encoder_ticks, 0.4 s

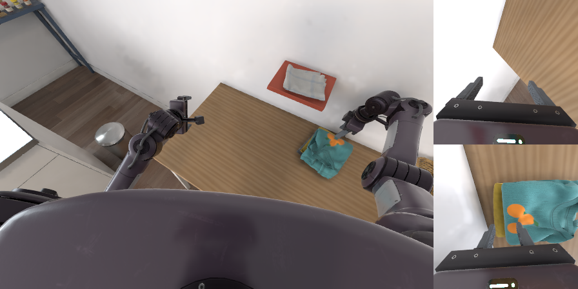R joints 43 34 13 38 -65 -74 -26, 568 -538 113, 8 -6 -99, -84 53 -10, 46. L joints -9 24 -15 130 -7 -66 124, 509 161 237, 76 -8 -64, -64 0 -77, 100. Torso joints 811. Base. Camera 119 5 722, 46 5 -88, 10 -99 0
2534,2440,2195,2480,1308,1209,1751,46,1948,2316,1880,3522,1967,1302,3462,100,811,0,0,2048

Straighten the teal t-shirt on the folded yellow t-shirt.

2531,2440,2193,2480,1312,1213,1750,46,1948,2316,1880,3522,1967,1302,3462,100,811,0,0,2048
